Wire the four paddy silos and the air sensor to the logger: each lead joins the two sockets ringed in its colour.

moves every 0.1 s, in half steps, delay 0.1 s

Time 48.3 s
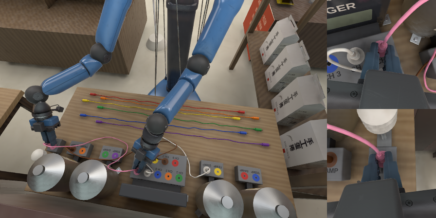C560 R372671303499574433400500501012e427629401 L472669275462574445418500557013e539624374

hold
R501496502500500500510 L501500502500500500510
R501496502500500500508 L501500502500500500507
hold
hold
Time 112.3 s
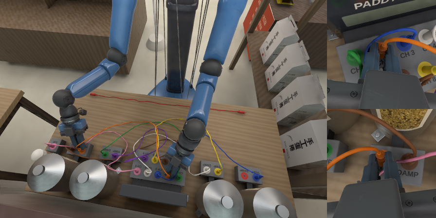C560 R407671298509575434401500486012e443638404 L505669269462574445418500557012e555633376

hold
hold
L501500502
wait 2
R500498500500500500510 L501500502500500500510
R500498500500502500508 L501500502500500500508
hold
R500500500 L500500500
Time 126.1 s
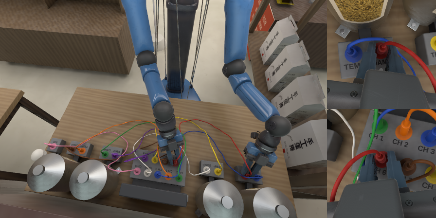C560 R511668282519575436404500472020e480637397 L584671269471575440410500543020e584638382

R486442543500502500500 L510472524
R485426549 L512464528
R484418547500506500500 L513454529
R479418543501508502500 L515448528
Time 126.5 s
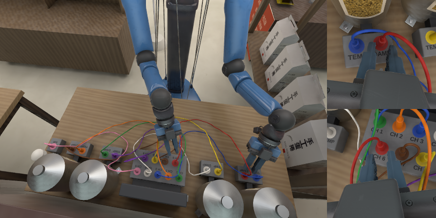C560 R509657291518575436404500473020e479640401 L586665273471575440410500543020e585640384

R462430546501510502500 L514448527500498500500
R442448551500510500510 L511446526500496500510
R427466553500510500500 L509444527500494500500
R417480552500510500531 L509444527500494500532
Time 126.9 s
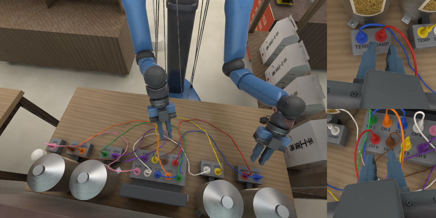C560 R501642301514574435402500479020e477642405 L589654279472574439409500542020e586641386

R413490550500512500500 L507450535500494500500
R415496549500512500540 L504456542500494500540
R415498549501510502537 L501466548500494500533
R414498547501510502540 L498474555500494500540
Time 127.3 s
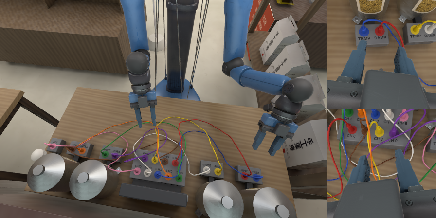C560 R480639314508574433401500488057e470647415 L591641289476574438407500536061e586642390

R414496547500510500529 L496482559500496500500
R415496549500510500500 L491490559500496500500
R415498549500510500500 L492494556501494502500
R420496546500510500500 L493494551
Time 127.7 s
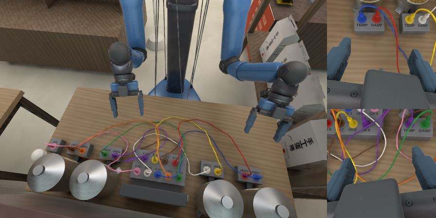C560 R463638324504574433400500495094e466648421 L590638300478574437406500533094e584645396

R434498538501508502500 L494496541500498500500
R451498527501506502500 L497498530500498500500
R472500515 L498500515
hold
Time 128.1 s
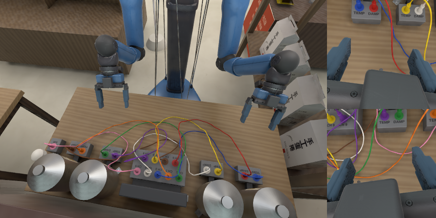C560 R449637332499574433400500501094e463650427 L588637309479574436405500530094e582648403

L500500500
hold
hold
hold
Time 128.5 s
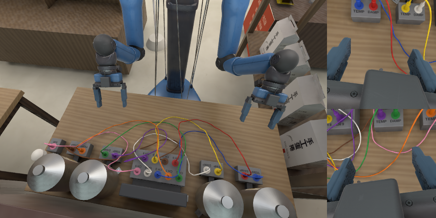C560 R447637333499574433400500501094e463650427 L588637310479574436405499531094e582648403

hold
hold
hold
hold
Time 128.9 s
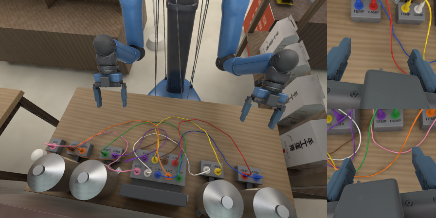C560 R447637333499574433400500501094e463650427 L588637310479574436405499531094e582648403

hold
hold
hold
hold
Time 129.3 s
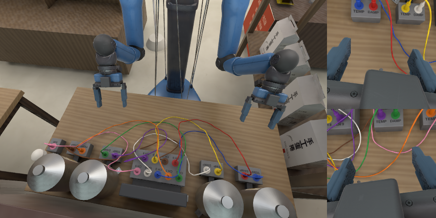C560 R447637333499574433400500501094e463650427 L588637310479574436405499531094e582648403

done
